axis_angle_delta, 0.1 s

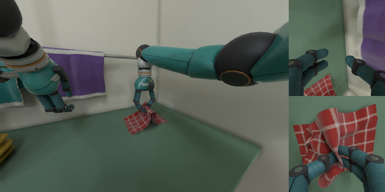R 610 -127 921, 1 0 -100, -13 99 0, 0, tips 0 -6 142, 12 7 144, -12 9 145. L 547 142 1002, 71 1 -70, 70 3 71, 29, tips 0 23 145, 12 -23 147, -12 -23 147. Base. Head -14 14. Camera 199 -23 1088, 94 -24 -24, -24 -97 0

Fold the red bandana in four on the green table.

right position: 0.0 0.0 1.9; rotation: -0.61 0.76 0.20 0.1; thumb: 0.0 1.4 -0.7; index: 0.0 -1.1 -0.5; middle: 0.0 -1.4 -0.6
left position: 0.0 0.0 0.0; rotation: -0.09 0.28 0.96 0.2; gripper: 3.0; thumb: 0.0 0.0 0.0; index: 0.0 0.0 0.0; middle: 0.0 0.0 0.0
base: 0.0 0.0 0.0
